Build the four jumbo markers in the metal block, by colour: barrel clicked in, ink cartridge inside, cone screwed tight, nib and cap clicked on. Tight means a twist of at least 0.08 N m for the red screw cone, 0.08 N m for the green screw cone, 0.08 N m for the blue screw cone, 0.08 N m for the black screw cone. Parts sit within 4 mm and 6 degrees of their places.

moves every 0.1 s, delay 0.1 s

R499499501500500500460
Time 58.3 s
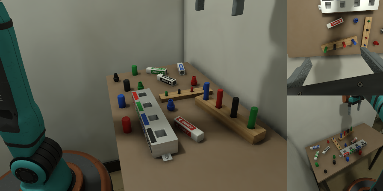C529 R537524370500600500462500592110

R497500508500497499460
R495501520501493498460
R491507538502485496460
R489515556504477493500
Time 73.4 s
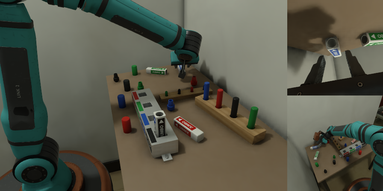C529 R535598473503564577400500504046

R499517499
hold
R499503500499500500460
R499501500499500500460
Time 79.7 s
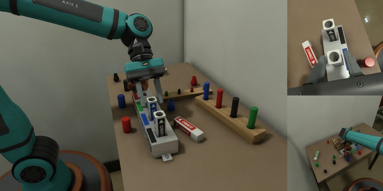C529 R498584373514576437402500478041

R499496500
R499490501
R498481504500501500505
R499471512501503500500
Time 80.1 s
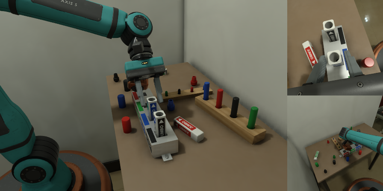C529 R498582373514577437402500478041

R500466524501508500500
R503473543503519500500
R505485560505529500500
R507496571506539500500
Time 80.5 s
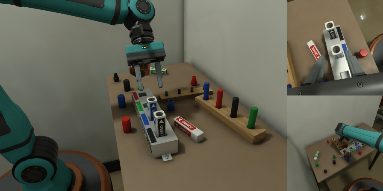C529 R498572385504578438400501494046

R507502576507545499500
R507505577507548498500
R507506578507550497500
R507507577507552497500
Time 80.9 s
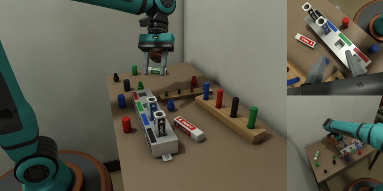C529 R501573406480583447407501537046

R508508577507553496500
R510509576507554495500
R511510577506554493500
R512511577505553493500
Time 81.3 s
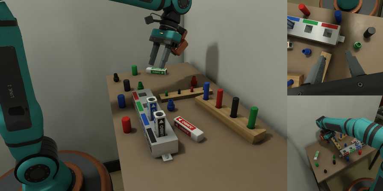C529 R504576431461587472443501582046

R513513577503552493500
R514515578502551492500
R515518577501549492500
R514520571501543493500
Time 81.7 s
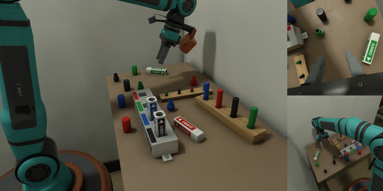C529 R508581455460592497496502600046

R513523560501536495500
R509523544501526496500
R506521528500518497500
R503515515
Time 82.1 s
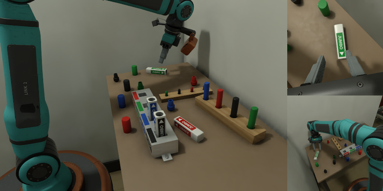C529 R512589475467594512536501593046

R501507506500505499500
R500502502
hold
hold
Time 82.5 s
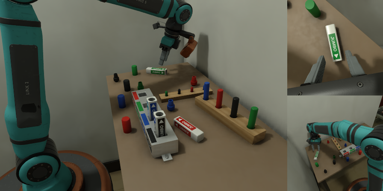C529 R513591477469594513540500592046

hold
R500511499
R500524499
R500533499
R500533499
